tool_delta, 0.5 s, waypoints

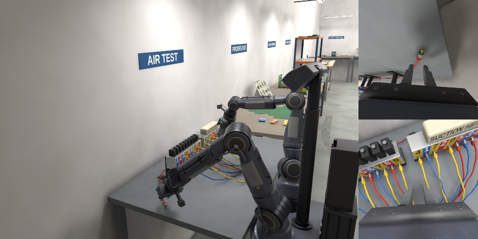R 231 549 1578, -30 91 30, 71 0 71, 24. L -95 702 1154, -30 75 59, -89 0 -45, 24. Base. Camera 746, -1 27 96, 100 4 0

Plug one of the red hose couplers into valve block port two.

R500500500 L500500500499567499500 B500500500
